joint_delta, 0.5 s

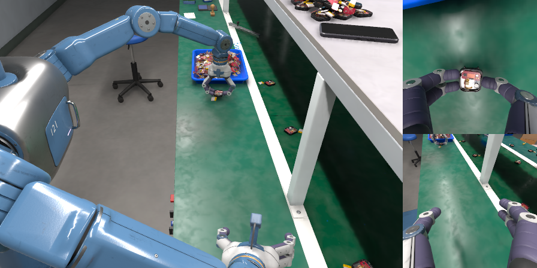R joints 139 37 80 33 -61 -29, 627 -291 903, 29 76 -58, 95 -31 8, 108, tips 0 -63 146, 12 62 147, -12 62 147. L joints 116 30 49 -14 -64 144, 627 501 767, -2 0 -100, 97 -25 -2, 33, tips 0 27 129, 12 -24 131, -12 -24 131. Torso joints 568. Camera 502 -649 1448, 4 79 -61, 100 -5 0

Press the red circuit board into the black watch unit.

R473415498616460651468t500513500i500478500m500478500 L661464612456452394485t500494498i500505498m500505498
